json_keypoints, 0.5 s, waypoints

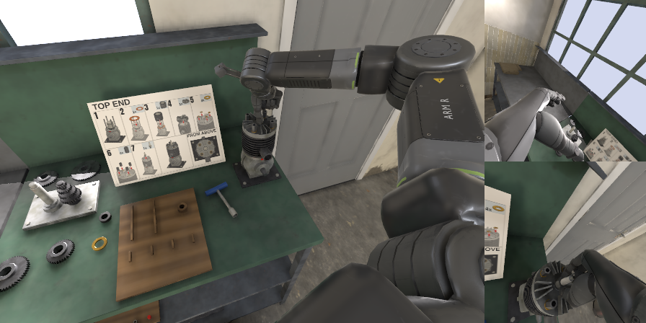R 534 -429 1055, 2 1 -100, 57 -82 0, 7, tips 9 32 123, 17 63 125, 6 45 63, -10 43 56, -22 42 51. L 281 351 1432, 71 -55 -43, -63 -78 -3, 96, tips 15 12 123, 21 -106 124, 4 -106 125, -13 -107 122, -28 -104 102. Base. Head -34 45. Camera 58 -45 1471, 58 -39 -71, -55 -83 0
{"right": {"points": [531.5, -429.9, 1175.4, 526.2, -418.0, 1055.3, 541.4, -440.2, 1055.5], "thumb": [9.5, 32.1, 123.5], "index": [16.9, 62.6, 125.5], "middle": [6.2, 45.4, 62.8], "ring": [-10.4, 43.1, 55.6], "little": [-22.0, 41.6, 51.1]}, "left": {"points": [195.9, 417.5, 1483.9, 245.0, 306.0, 1429.9, 317.6, 396.5, 1433.7], "thumb": [15.0, 12.0, 123.1], "index": [21.1, -105.7, 124.2], "middle": [4.0, -106.2, 125.3], "ring": [-12.6, -106.9, 121.5], "little": [-28.2, -104.4, 102.2]}, "base": [0.0, 0.0, 0.000], "head": [-0.587, 0.791]}

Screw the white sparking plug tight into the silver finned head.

{"right": {"points": [531.4, -429.7, 1174.8, 522.3, -412.7, 1054.8, 544.3, -445.2, 1054.9], "thumb": [13.6, 23.3, 124.0], "index": [16.4, 71.2, 125.0], "middle": [6.2, 43.9, 69.4], "ring": [-10.4, 40.5, 60.9], "little": [-21.1, 39.6, 55.3]}, "left": {"points": [195.9, 417.4, 1484.0, 245.0, 305.9, 1429.9, 317.5, 396.4, 1433.7]}, "base": [0.2, 0.1, 0.000], "head": [-0.586, 0.791]}
